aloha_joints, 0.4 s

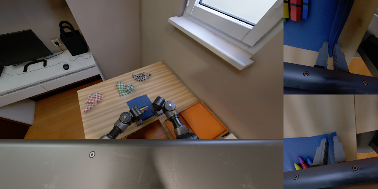R joints 9 -1 -16 79 -39 -87 118, 426 -123 13, 0 0 -100, -89 -46 0, 14. L joints 3 -2 -34 86 -21 -89 -8, 351 36 13, 0 0 -100, -89 -46 0, 12. Torso joints 929. Base. Head 0 58. Camera 118 0 830, 53 0 -85, 0 -100 0
[0.052, -0.030, -0.598, 1.493, -0.366, -1.548, -0.132, 0.11, 0.162, -0.010, -0.280, 1.374, -0.688, -1.521, 2.058, 0.13, 0.929, 0.000, 0.000, 0.000, 0.000, 1.014]

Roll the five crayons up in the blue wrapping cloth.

[0.062, -0.033, -0.581, 1.478, -0.372, -1.543, -0.143, 0.05, 0.184, -0.012, -0.293, 1.343, -0.675, -1.510, 2.057, 0.06, 0.928, 0.000, 0.000, -0.001, 0.000, 1.013]
